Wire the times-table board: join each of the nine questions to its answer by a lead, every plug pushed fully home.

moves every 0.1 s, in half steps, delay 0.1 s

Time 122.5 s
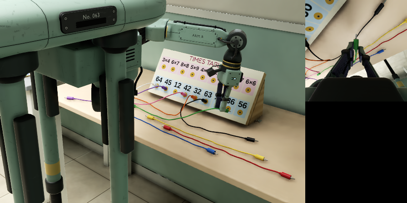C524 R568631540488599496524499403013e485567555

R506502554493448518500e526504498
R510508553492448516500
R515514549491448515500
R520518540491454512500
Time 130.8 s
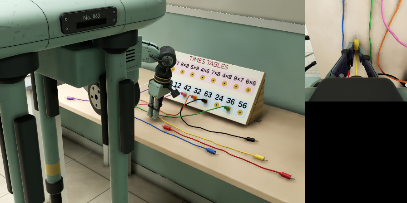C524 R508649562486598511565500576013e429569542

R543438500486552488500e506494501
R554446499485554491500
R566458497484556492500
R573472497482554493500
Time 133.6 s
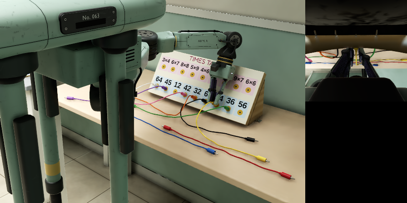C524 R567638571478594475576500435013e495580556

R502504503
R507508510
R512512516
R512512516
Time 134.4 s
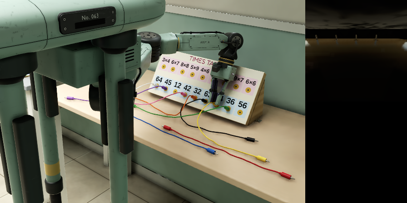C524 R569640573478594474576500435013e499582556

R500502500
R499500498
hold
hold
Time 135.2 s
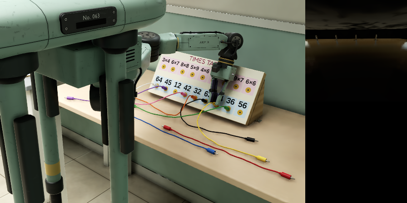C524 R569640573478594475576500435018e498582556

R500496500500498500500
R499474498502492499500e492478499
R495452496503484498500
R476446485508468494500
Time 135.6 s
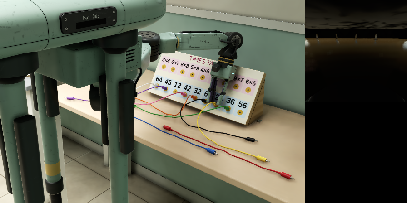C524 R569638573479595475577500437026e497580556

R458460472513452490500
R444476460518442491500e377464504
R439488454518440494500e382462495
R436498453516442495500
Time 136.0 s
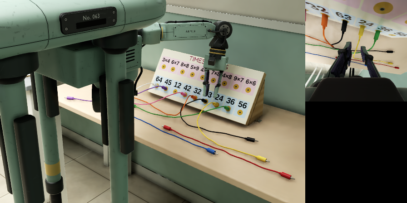C524 R561629568492598480593500463026e479573557

R435500454518440497500
R436502453517440499500
R436502453517442502500
R436508453518442504500e436480476
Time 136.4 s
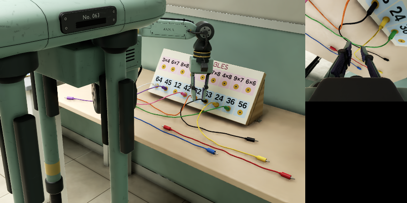C524 R548629558500600493600500506026e458565553

R435512454518442507500e447490480
R436520456516440508500e459508489
R440524458515442509500e471500489
R448530462513448510500e487488490
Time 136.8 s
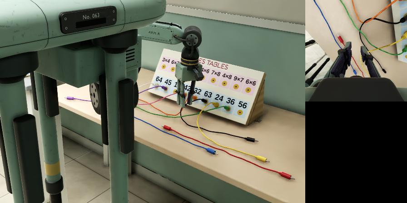C524 R534631548497600506588500547026e446562549

R456532469511454511500e498484494
R469526479507464510500e501506504
R478520484505474506500e503526510
R490510493502488503500e502524509
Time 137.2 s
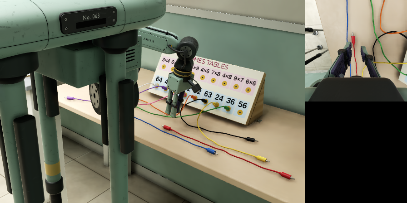C524 R524638541487598512567500574026e444561548

R498502497
hold
R500500500
R500504500499500498495
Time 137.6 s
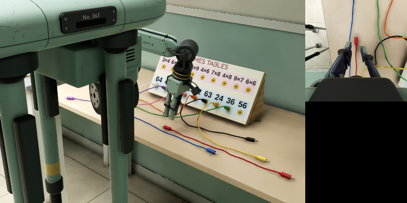C524 R523639540485598512563500577026e444565549

R497520502494500492500
R494538505486500485500
R494552505483500481500
R497556502485502481500
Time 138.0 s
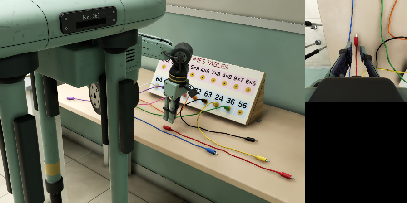C524 R522644541492600506563500577021e439570548

R498548501490502487500
R500534500
R502518503
R505504506
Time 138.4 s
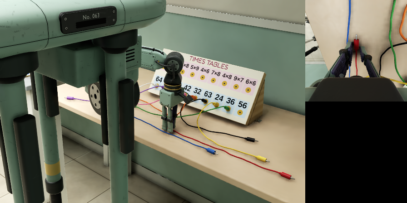C524 R522654541500600500564500577021e433580547

R505500506
R505500506501500502500
R505500504506500508500e526478510
R504498499514500515500
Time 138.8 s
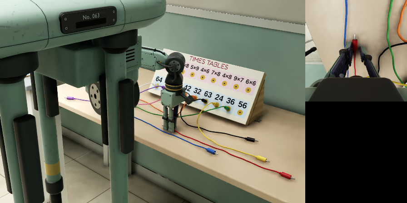C524 R523654543499600500564500577021e434580548

R503502498517500519500
R503506498517500519500
R502506499510500513500
hold
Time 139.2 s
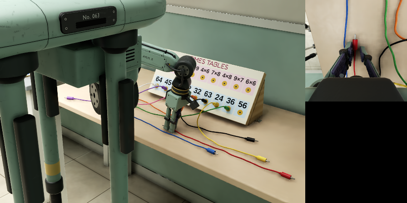C524 R524654542486598512564500577021e445574552

hold
R500506500500500500479
hold
hold
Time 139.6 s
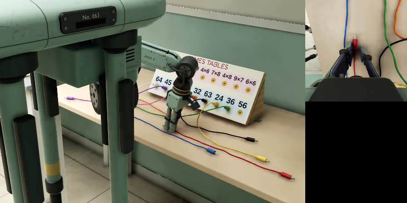C524 R524654542485598512564501577019e447573552

hold
hold
hold
hold
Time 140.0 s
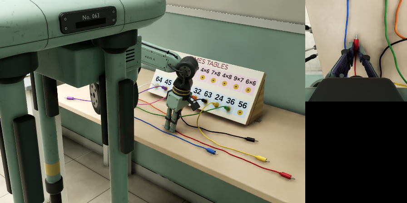C524 R524654542484598512564501577013e447573552

hold
R507478502499504496500
R512450503496512495500
R523434500492530493500
R537434499490544490500
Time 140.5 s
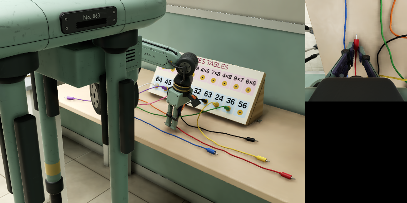C524 R525649542487598512567500574013e446572551

R554440501486552488500e510498503
R564450501483552491500e529504511
R574462501484554492500
R577470501484554492500
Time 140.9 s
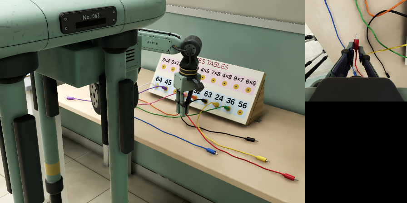C524 R535636542497600505589501546013e448571552

R577478501484552495500
R580484502482552496500
R581492501483552498500
R581496501482554499500e593520512
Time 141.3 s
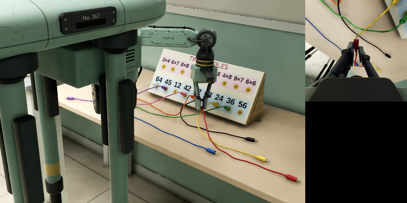C524 R552631543500600492600501509013e462576557

R581498501483554501500e600514506
R581500503484554502500
R580506509485552504500
R577510514485552507500e618512483
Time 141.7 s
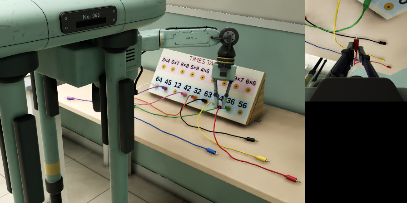C524 R569630543493598480595500470013e483580558

R560520525488548507500e599494477
R544524534492540506500e577490476
R531524537495524504500e554500481
R524522532
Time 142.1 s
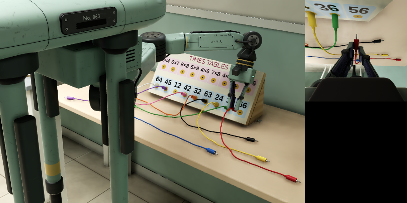C524 R583634548480594474579500439013e505581554

R513514520
hold
hold
hold
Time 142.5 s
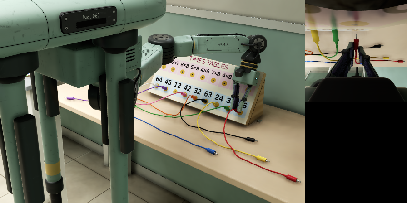C524 R586637552478594474577500436013e510582552

R502504506500498500500
R506508511500496500500
R510510513
R510510513
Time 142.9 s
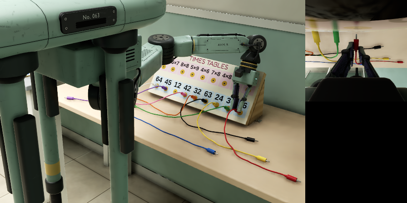C524 R586637553479594474578500437013e511583552

hold
R502504503502500499500
hold
hold
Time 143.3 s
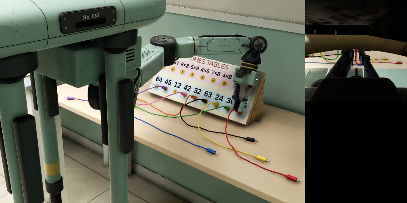C524 R588638554479594474578500437013e512584551

R507508510
R512514516
R513514517
R512514516
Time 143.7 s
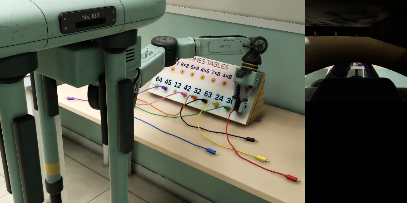C524 R588639555478594473578500437013e514584550

R509510511
R507508510
R504504505
R500502500
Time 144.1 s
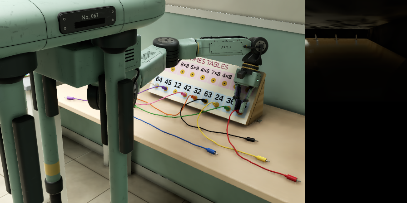C524 R589640556479594473578500437013e515585550

R500500500
hold
hold
R500500500500500500513
hold
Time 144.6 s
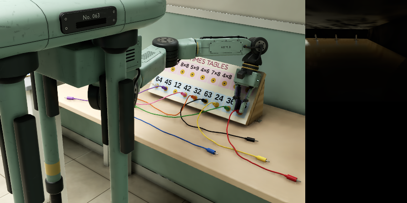C524 R589640556479594474578500437013e514585550

hold
hold
hold
hold
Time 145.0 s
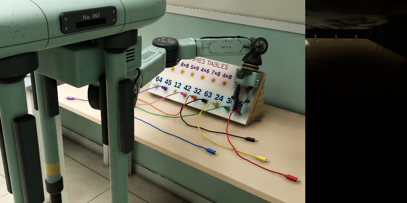C524 R589640556479594474578500437026e514585550

R502484499502504499500
R505456496503510498500e504468495
R511444471506522495500
R518454431510542490500
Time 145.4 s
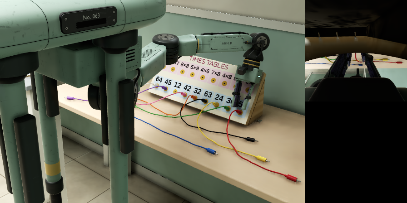C524 R590634555479595477574500433026e514582550

R523474402510554487500
R524488390511558484500e504482495
R525500388508558484500e510490493
R525508388507558482500e512498493
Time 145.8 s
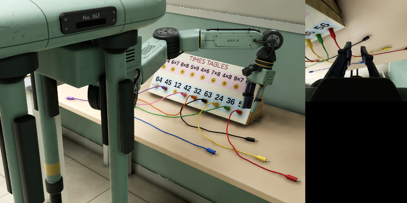C524 R595629534483598493543500410026e515576549

R525512388504556482500e518504491
R524516383501558482500e524508489
R523518386498558481500e524512489
R525518388497558480500
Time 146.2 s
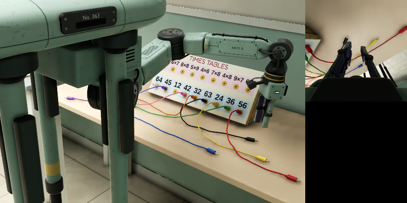C524 R600632510495600500501500400026e519576547

R523520386495558481500
R525520388494556482500
R523520389492554483500e537528479
R520518401491550485500e531524481
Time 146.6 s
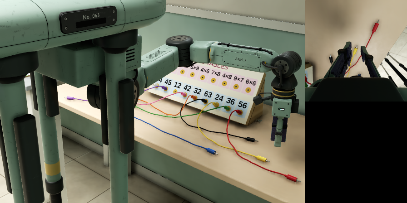C524 R605636486508600496459500409026e527581543

R516514419490542487500e527522482
R513510442493530490500
R508506464496518495500
hold
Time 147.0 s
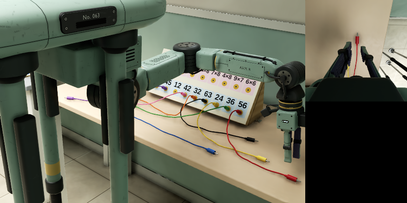C524 R608639470514598488436500423026e533585539

hold
hold
hold
R500522500
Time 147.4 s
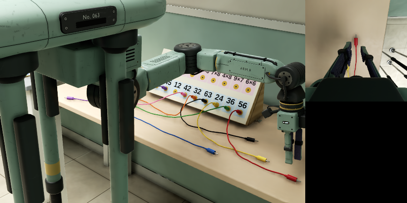C524 R608639469514598488435500424026e534586538

R500544500
R500560503
R500560503e496526505
R498550501e496520501
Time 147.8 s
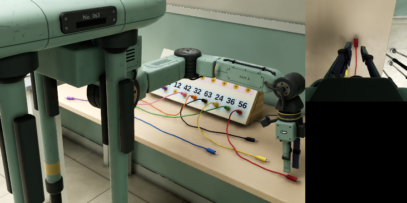C524 R608648470514598488435500424026e533590539

R500534500e497516502
R502518499e498508501
R500506500
hold
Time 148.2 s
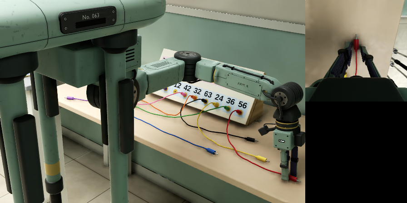C524 R608654469515598488435500424026e533593539

R500506500
R500506500497500500474
hold
hold
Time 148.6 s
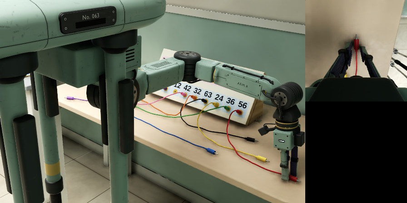C524 R608654470515598488435500424022e533593539

hold
hold
hold
R499500498498498501500
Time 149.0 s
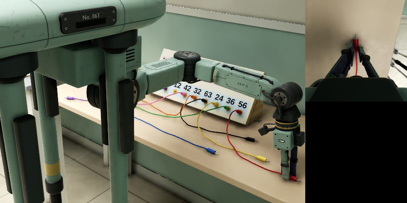C524 R608654470515598488435500424013e533594539

R495474504501496502500
R492444516502490503500
R477430548505476506500e476454518
R461440580506464511500e455450530
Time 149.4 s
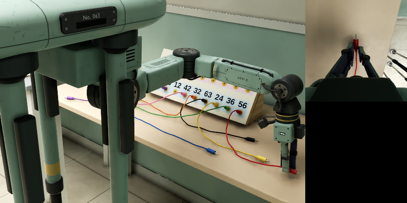C524 R607647472514598489439500420013e532591540

R451452603507458512500e438456538
R446464610507458515500e437472536
R447464611505458516500e433470534
R446470610505458516500e432470530
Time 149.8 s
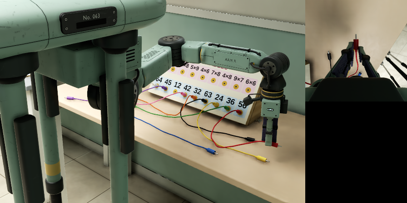C524 R596636494507600497466500406013e520582547

R445470613504456515500e435476524
R446466610502458516500e436476522
R445466613502456516500e438476518
R446466610499456516500e441474512
